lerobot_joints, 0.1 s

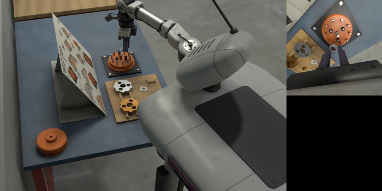R joints 42 109 -92 61 -72 97 -30, 863 -114 122, 0 1 -100, 76 -65 0, 22. Torso joints 550. Base. Camera -440 595 1208, 62 -38 -68, -51 -86 2
{"j1.pos": 42.0, "j2.pos": 109.2, "j3.pos": -92.1, "j4.pos": 60.6, "j5.pos": -71.8, "j6.pos": 97.4, "j7.pos": -30.0, "grip.pos": 20, "t1.pos": 550.4, "forward.pos": 0.0, "left.pos": 0.0, "turn_left.pos": 0.0}

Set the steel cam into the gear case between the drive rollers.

{"j1.pos": 37.5, "j2.pos": 108.5, "j3.pos": -93.9, "j4.pos": 53.9, "j5.pos": -72.8, "j6.pos": 97.8, "j7.pos": -27.6, "grip.pos": 11, "t1.pos": 550.4, "forward.pos": 0.0, "left.pos": 0.0, "turn_left.pos": 0.0}
